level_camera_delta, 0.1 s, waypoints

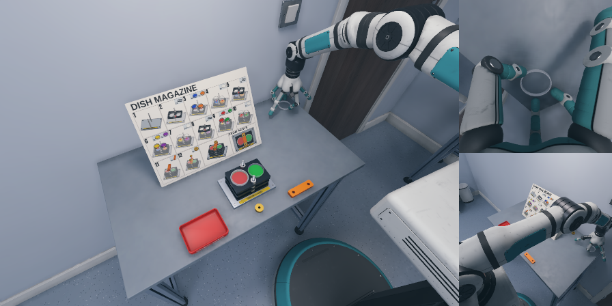R 262 672 833, 0 100 0, -49 0 87, 58, tips 0 -37 141, 112 -36 130, 22 30 141, -22 30 141, -111 -36 130. Base. Camera 687, 0 78 62, 100 0 0

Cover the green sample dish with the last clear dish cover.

R500500501500500500505t500498501i501500499m502502501r499502500l499500500 B500500500
